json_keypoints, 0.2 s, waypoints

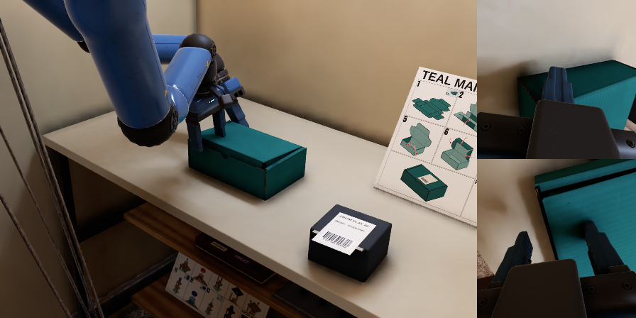R 508 71 98, 14 2 -99, 98 10 15, 69. L 670 127 65, 17 -53 -83, 1 -84 54, 0. Base. Camera -283 -876 680, 61 65 -46, 74 -68 2
{"right": {"points": [490.5, 69.1, 216.9, 464.1, 66.6, 91.7, 551.6, 75.7, 104.6]}, "left": {"points": [649.5, 190.4, 164.2, 670.2, 118.4, 70.0, 669.9, 135.3, 59.2]}, "base": [0.0, 0.0, 0.000]}

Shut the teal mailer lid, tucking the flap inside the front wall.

{"right": {"points": [489.6, 69.3, 206.6, 463.2, 66.9, 81.5, 550.2, 75.9, 94.2]}, "left": {"points": [649.6, 190.5, 164.4, 670.3, 118.4, 70.1, 670.0, 135.3, 59.3]}, "base": [-0.2, 0.1, 0.000]}
